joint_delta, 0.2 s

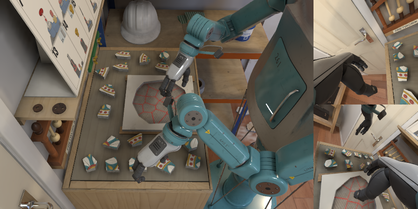R joints 26 27 -34 126 36 -88 12, 393 -98 168, 0 0 -100, 76 65 0, 63, tips 15 8 124, 21 86 126, 4 86 125. L joints 26 0 -19 110 -23 -107 42, 483 189 169, 0 0 -100, -82 -57 0, 62, tips 15 -9 124, 21 -85 125, 4 -86 125. Torso joints 447. Base. Camera 486 497 842, -3 -62 -79, -100 3 1

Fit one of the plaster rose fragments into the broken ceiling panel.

R508503499511502493508501t500500500i500500500m500500500 L502493505511491494488501t500501500i500500500m500500500 T475 B500500500
